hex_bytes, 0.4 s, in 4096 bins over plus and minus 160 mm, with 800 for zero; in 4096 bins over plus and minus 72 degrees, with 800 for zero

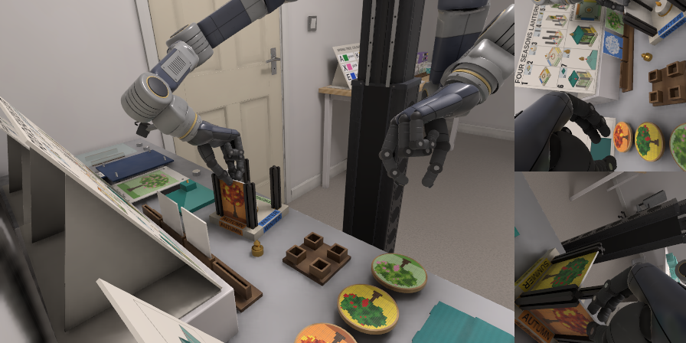R -73 295 612, 36 91 -22, 57 -3 82, 6, tips 15 35 124, 24 56 126, 6 56 125, -10 42 56, -22 42 51. L 221 218 418, -14 88 -45, 99 8 -15, 22, tips 15 -28 124, 23 -65 125, 6 -65 125, -10 -40 66, -21 -39 60. Base. Camera 1204, -3 42 91, 100 6 0

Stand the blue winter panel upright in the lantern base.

90884661C90E7D6A42D008007EA8037FE8248008028278048017FA84180B7D384F87159F86678D806760C4F800800800800800800800800800800800800800800800800800800
